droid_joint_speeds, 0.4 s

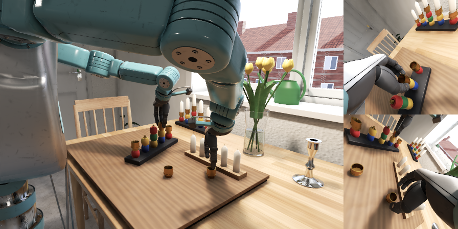R joints 86 58 -110 91 103 -26 -29, 511 -276 84, 0 0 -100, 64 76 0, 52, tips 15 13 124, 24 80 125, 7 81 125. L joints 78 -10 -88 49 46 -109 135, 540 31 126, 0 0 -100, -23 -97 0, 25, tips 16 -27 124, 24 -67 125, 7 -67 125. Torso joints 303. Base. Camera 19 -706 374, 60 77 -23, 79 -62 0

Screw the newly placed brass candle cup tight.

[0.00, 0.00, 0.00, 0.00, 0.00, 0.00, 0.00, 0.46, 0.000, 0.000, 0.000, 0.000, 0.000, 0.000, 0.000, 0.000, 0.000, 0.13, 0.55, -0.33, 1.10, -0.13, 0.47, -0.67, 0.94, 0.008, -0.069, -0.028, -0.005, 0.033, -0.010, -0.002, 0.034, -0.016, 0.000, 0.000, 0.000, 0.000]
